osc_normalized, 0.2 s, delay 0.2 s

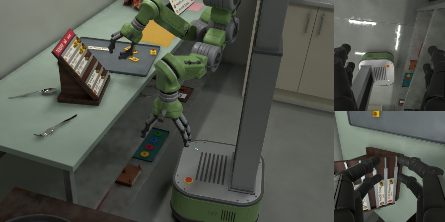R 506 106 132, 56 7 -82, -81 -13 -57, 28, tips 19 -22 146, 18 22 146, -18 22 147, -18 -22 147. L 186 583 90, 0 0 -100, 100 -8 0, 126, tips 18 74 147, 18 -74 147, -18 -74 147, -18 74 147. Base. Camera -12 1671 927, 15 -82 -56, -98 -21 4

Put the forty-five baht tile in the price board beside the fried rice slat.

[-0.080, -0.263, -0.062, -0.019, 0.135, 0.018, 0.55, 0.000, 0.000, 0.000, 0.000, 0.000, 0.000, 0.000, 0.000, 0.000, 0.000, 0.000, 0.000, 0.000, 0.000, 0.000, 0.000, 0.000, 0.000, -1.00, 0.000, 0.000, 0.000, 0.000, 0.000, 0.000, 0.000, 0.000, 0.000, 0.000, 0.000, 0.000, 0.000, 0.000, 0.000]
